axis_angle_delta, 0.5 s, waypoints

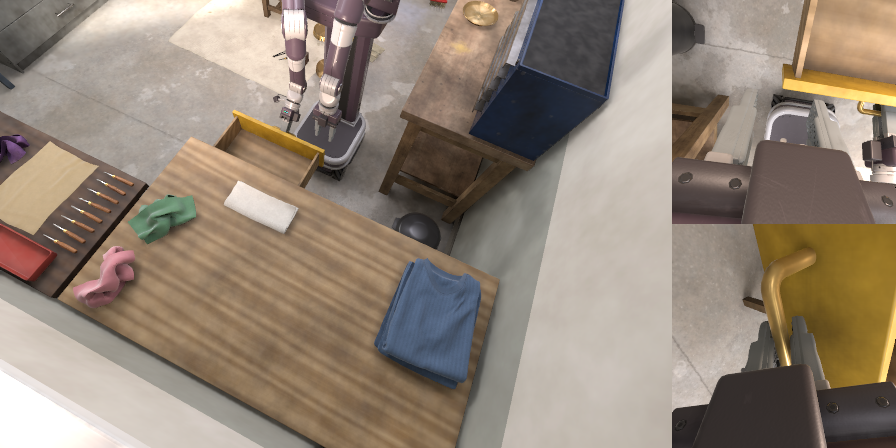R 472 -34 700, 69 0 -73, 73 1 69, 16. L 521 197 902, 15 0 -99, 0 -100 0, 47. Base. Camera 1213 509 1884, -35 -10 -93, -44 90 7

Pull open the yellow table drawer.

right position: 0.1 -0.1 -0.1; rotation: 0.61 0.31 -0.73 0.2; gripper: 1.0
left position: 0.0 0.0 0.0; rotation: 0.08 1.00 0.00 0.1
base: 0.0 0.0 0.0
